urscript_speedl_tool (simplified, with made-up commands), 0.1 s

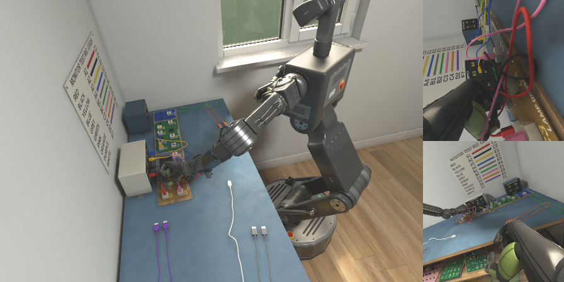R 215 765 1179, -13 50 -86, -99 0 15, 9, tips 18 30 106, 18 64 108, 7 43 74, -10 40 66, -21 39 59. L -290 845 739, -76 50 -42, 52 6 -85, 2, tips 16 -34 107, 18 -57 109, 7 -45 62, -10 -43 56, -22 -42 51. Base. Camera 898, -6 65 76, 100 9 0

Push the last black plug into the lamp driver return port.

right: speedl(in_tool([0.000, 0.000, 0.000, 0.00, 0.00, 0.00]), a=5)
right: rq_move(230)
right: set_thumb([0.000, 0.000, 0.000])
right: set_index([0.000, 0.000, 0.000])
right: set_middle([0.000, 0.000, 0.000])
right: set_ring([0.000, 0.000, 0.000])
right: set_little([0.000, 0.000, 0.000])
left: speedl(in_tool([0.000, 0.000, 0.000, 0.00, 0.00, 0.00]), a=5)
left: rq_move(254)
left: set_thumb([0.000, 0.000, 0.000])
left: set_index([0.000, 0.000, 0.000])
left: set_middle([0.000, 0.000, 0.000])
left: set_ring([0.000, 0.000, 0.000])
left: set_little([0.000, 0.000, 0.000])
set_base([0.000, 0.000, 0.00])
